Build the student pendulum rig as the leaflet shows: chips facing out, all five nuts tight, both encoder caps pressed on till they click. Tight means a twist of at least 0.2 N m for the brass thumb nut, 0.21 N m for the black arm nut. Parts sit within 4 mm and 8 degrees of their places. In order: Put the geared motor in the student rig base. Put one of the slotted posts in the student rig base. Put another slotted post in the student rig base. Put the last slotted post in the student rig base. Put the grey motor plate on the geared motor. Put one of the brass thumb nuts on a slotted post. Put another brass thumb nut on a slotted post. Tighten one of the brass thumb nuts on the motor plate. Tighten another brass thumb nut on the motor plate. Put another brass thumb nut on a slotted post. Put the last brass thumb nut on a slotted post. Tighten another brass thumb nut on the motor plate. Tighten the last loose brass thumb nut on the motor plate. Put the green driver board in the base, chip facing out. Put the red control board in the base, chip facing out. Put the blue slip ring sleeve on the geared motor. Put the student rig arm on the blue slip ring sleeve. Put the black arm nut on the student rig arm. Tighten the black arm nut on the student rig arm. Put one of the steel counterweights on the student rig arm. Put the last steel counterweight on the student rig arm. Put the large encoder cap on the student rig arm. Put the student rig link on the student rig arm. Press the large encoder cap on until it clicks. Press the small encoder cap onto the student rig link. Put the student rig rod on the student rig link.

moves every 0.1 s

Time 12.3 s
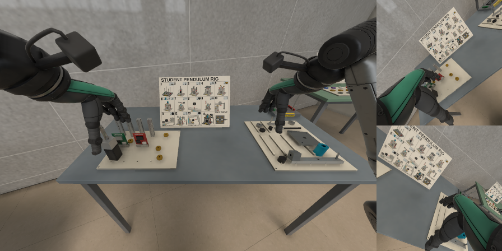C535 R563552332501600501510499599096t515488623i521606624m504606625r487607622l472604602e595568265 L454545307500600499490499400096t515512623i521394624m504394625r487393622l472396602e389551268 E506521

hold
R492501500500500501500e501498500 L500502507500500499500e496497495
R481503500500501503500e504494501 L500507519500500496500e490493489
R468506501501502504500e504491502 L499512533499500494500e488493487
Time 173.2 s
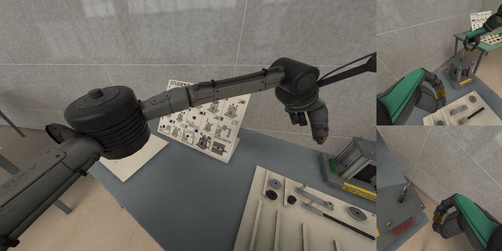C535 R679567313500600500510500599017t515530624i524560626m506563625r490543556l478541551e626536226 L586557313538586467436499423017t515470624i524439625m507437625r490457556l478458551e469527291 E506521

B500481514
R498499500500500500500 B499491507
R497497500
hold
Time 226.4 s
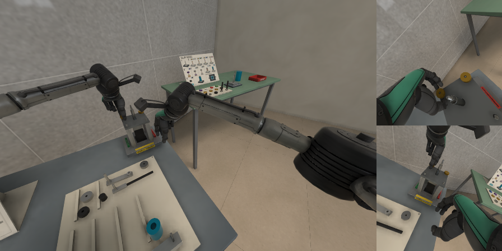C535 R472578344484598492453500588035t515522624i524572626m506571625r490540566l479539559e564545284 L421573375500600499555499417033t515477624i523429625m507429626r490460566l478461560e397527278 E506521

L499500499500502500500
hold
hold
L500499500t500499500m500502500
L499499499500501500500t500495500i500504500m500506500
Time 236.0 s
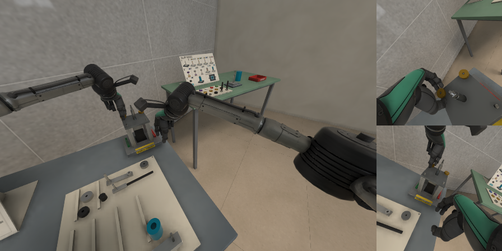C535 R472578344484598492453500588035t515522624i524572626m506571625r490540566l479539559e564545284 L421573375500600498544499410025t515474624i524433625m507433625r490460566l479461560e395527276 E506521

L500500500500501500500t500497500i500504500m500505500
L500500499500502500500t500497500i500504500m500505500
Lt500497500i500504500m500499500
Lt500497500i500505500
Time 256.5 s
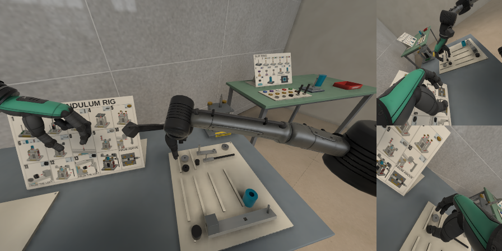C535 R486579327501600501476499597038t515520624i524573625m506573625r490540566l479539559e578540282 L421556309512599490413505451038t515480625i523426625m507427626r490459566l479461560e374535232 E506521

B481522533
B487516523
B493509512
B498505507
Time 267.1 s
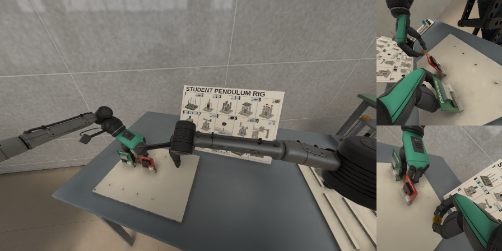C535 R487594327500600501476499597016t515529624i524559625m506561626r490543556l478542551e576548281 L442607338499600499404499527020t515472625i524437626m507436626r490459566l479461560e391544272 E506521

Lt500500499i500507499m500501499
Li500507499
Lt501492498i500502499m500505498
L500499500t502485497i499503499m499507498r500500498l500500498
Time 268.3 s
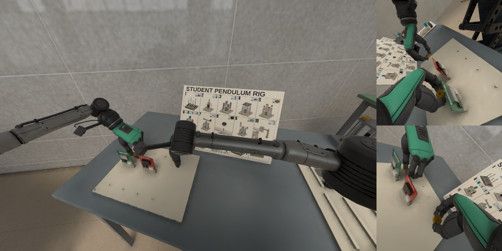C535 R487594327500600501476499597016t514529624i524559626m506562626r490543556l478542551e576548281 L442598338499600499404499527016t515470624i523440626m506437626r490460559l479461554e391542272 E506521

L500487500
L500495500
Lm500509496r499499498l500499499
hold
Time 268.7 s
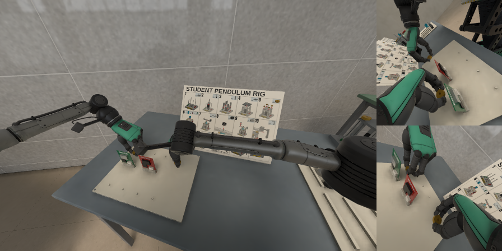C535 R487594327500600501476499597016t514529624i524559626m506562626r490543556l478542551e576548281 L442596338499600499404499527016t515470625i523440626m506437625r490458557l479460552e390541272 E506521

R502498500500501500500 L501499499t500484495i499508497r500499499l500499499
R511494502500503500500 L508494499499497500500r500498499l500499499
R522488505500505500500e516492496 L516488498498492500500
R533482508500508500500e521488494 L525482497497488500500i499506498
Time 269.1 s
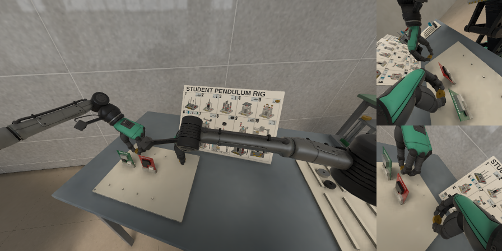C535 R493591329500600501481499598016t514529624i524559626m506562626r490543556l478542551e579546280 L447592337499600497402499520016t514470624i523441625m506437625r490457556l478458551e391541272 E506521

R540478510500510500500e525488491 L530478496497485500500
R544475511500512500500e526489489 L534475496497484499500
R546475511500512500500e525489488 L535475495496483499500t502483495i499507498m500510496
R546475512500512500500e524489488 L535475495496483499500
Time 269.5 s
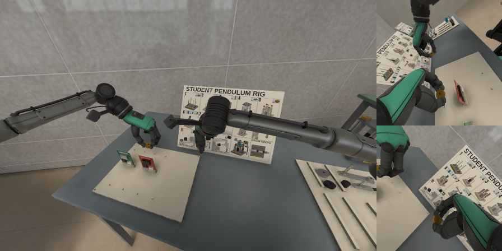C535 R512580334500600501498499600016t514529624i524559625m506562626r490543556l478542551e590541276 L461582336500600491400500496016t514470624i524441625m507437625r490457556l478458551e391538272 E506521

R546475512499512500500e522489487 L535475496496483499500e504488504
R546474512499512499500e520489487 L535475496496482499500
R546474511500512499500e518489487 L535475496496482499500
R546475511500512499500e517491487 L534477495496483499500
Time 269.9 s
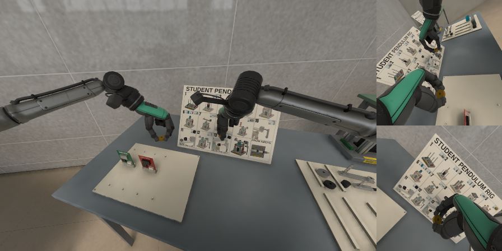C535 R532570339500600501516499599016t514529624i524559625m506562626r490543556l478542551e599537270 L476572334504599486404499471016t515470624i524441625m507437625r490457556l478458551e393533275 E506521

R546475512500512500500e515490488 L532477496497484499500
R546474512500511500500 L527480496497487500500
R546475511500511499500 L520486496497490500500
R544474511500511499500 L511491499499494499500
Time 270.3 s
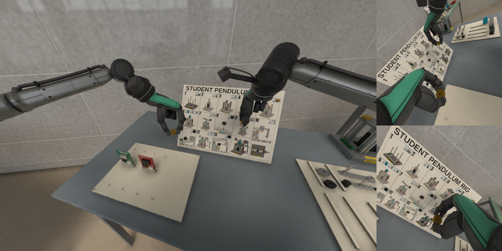C535 R551559343500600501532499595016t514529624i524559625m506562626r490543556l478542551e605533265 L486565332506598483411498454016t515470624i524441625m507437625r490457556l478458551e397528277 E506521

R542476511500511500500
R536480509500510500500 L500499500
R528485507500508500500
R515492504
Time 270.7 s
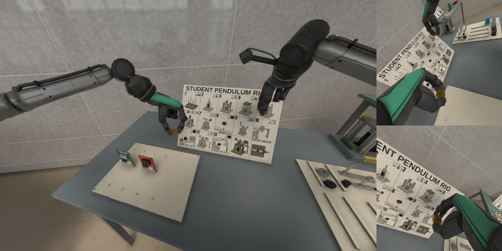C535 R565551347499600500544500590016t514529624i524559625m506562626r490543556l478542551e607530262 L487564333507598483411499454016t515470624i524441625m507437625r490457556l478458551e397528278 E506521

hold
hold
hold
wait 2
L499499499
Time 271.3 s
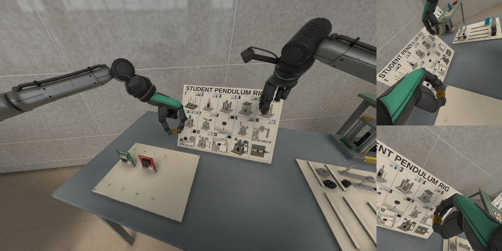C535 R566551347500600500544500590016t514529624i524559625m506562626r490543556l478542551e607530262 L487564333507598483411499454016t515470624i524441625m507437625r490457556l478458551e397528278 E506521

hold
hold
hold
B501498499
B503491495
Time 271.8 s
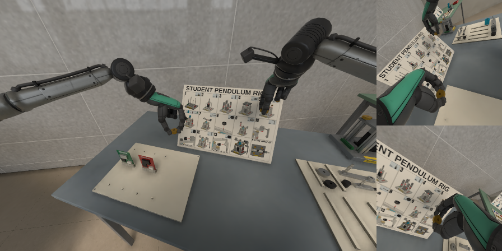C535 R566551347500600500544500590016t514529624i524559625m506562626r490543556l478542551e607530262 L487564332507598483411499454016t515470624i524441625m507437625r490457556l478458551e397528278 E506521

L501500500 B505482490
L504500500500500501500 B508472486
R504501500 B510463481
Lt503483495 B513455476
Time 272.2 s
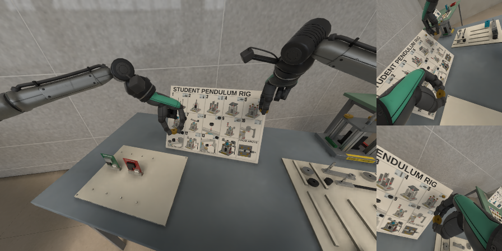C535 R566551347500600500544499590016t514529624i524559625m506562626r490543556l478542551e608530262 L487564332507598483411499454016t515470624i524441625m507437625r490457556l478458551e398528278 E506521

B514448472
B516442470
B517437467
B518434465
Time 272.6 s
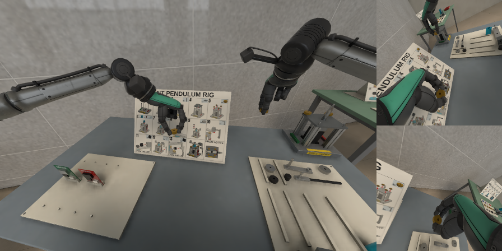C535 R565551347500600500544500590016t514529624i524559625m506562626r490543556l478542551e607530262 L487564332507598483411498454016t516470625i524441626m507438625r490457556l478458551e397528278 E506521

B518432464
B518433464
B518434465
B517437467
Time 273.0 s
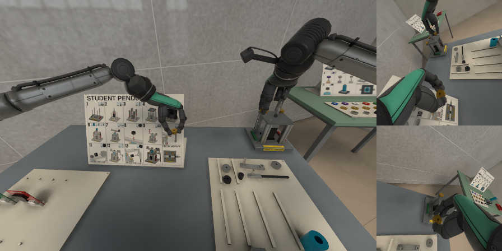C535 R565551347500600500544500590016t514529624i524559625m506562626r490543556l478542551e607530262 L487564332507598483411498454016t516470625i524441626m507438625r490457556l478458551e397528277 E506521

B516441469
B515447472
L498499499 B513454475
B511462480
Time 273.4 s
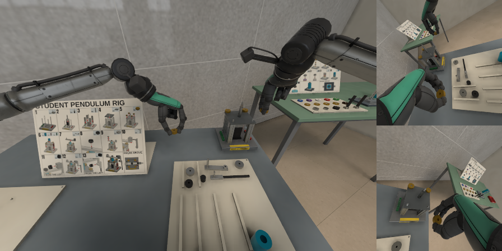C535 R565551347500600500544500590016t514529624i524559625m506562626r490543556l478542551e606530262 L486564332506598483411498454016t516470625i524441626m507438625r490457556l478458551e396528277 E506521

B508471485
B506480490
Lt500483495 B503490494
hold
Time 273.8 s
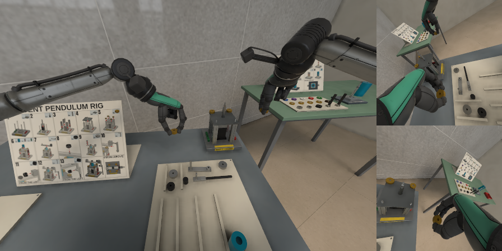C535 R565551347499600500544500590016t514529624i524559625m506562626r490543556l478542551e606530262 L486564332506598483411498454016t516470625i524441626m507438625r490457556l478458551e396528278 E506521

hold
hold
hold
hold
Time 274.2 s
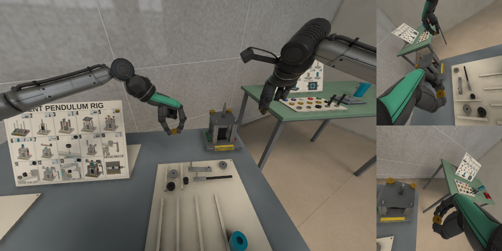C535 R565551347500600500544500590016t514529624i524559625m506562626r490543556l478542551e607530262 L486564332507598483411498454016t515470625i524441626m507438625r490457556l478458551e397528278 E506521

hold
hold
R492503506 L500504511
R486509514 L502509525
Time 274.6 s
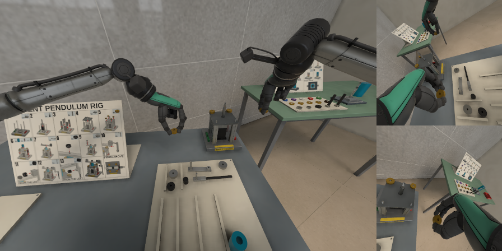C535 R564552348500600501544500590016t514529624i524559625m506562626r490543556l478542551e606530264 L487565334507598484411498454016t515470625i524441626m507438625r490457556l478458551e398528279 E506521

R479515522 L504515538
R474517526m500490495 L504518546501500499500
R472518526500500500500 L504520548e531508520
R474520524 L503519547e534507518
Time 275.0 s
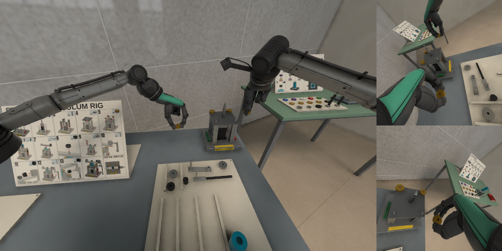C535 R554559358500600499544501590016t514529624i524559625m506561625r490543556l478542551e596532271 L488572352508598483411499454016t515470625i524441626m507438625r490457556l478458551e409531286 E506521

R482522516 L504515540502499500500
R491521508 L503512531
R498513502 L502506517i499506498m499511495
hold
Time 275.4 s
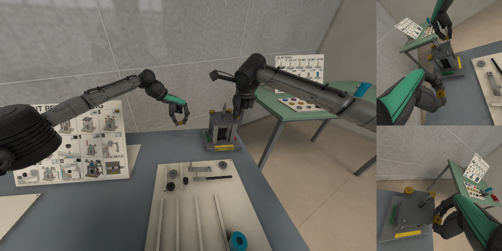C535 R549567363500600500544500590016t514529624i524559625m506561625r490543556l478542551e591535275 L489578365508598484412499453016t515470625i524441625m507438625r490457556l478458551e421534292 E506521

hold
hold
Lt501486496i499505498m499509496
Lt501488497i499504499
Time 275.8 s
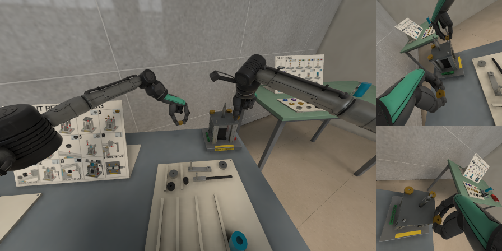C535 R549567363500600500544500590016t514529624i524559625m506561625r490543556l478542551e591535275 L489578365508599485412500453016t515470625i524441625m506438625r490457556l478458551e421534292 E506521

R501500500 L501499501
Lm500508497
R501499500
hold
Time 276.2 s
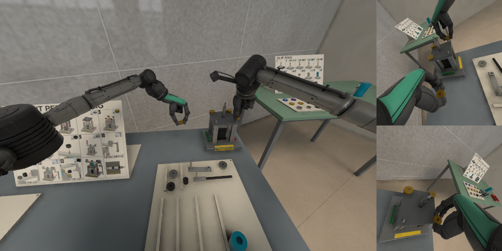C535 R550567363500600500544500590016t514529624i524559625m506561625r490543556l478542551e591535275 L490578366508599485412500453016t516471625i524441626m506438625r490457556l478458551e421534292 E506521

hold
hold
R500501502500500499500
R500503505500500498500
R499505504
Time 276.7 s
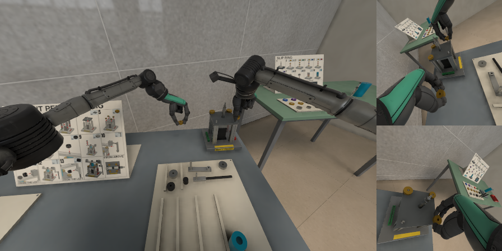C535 R550568364501600500544500590016t514529624i524559625m506561625r490543556l478542551e590535275 L490578366508599485412500453016t516471625i524441626m506438625r490457556l478458551e421534292 E506521

R499507501
R500505499
hold
hold
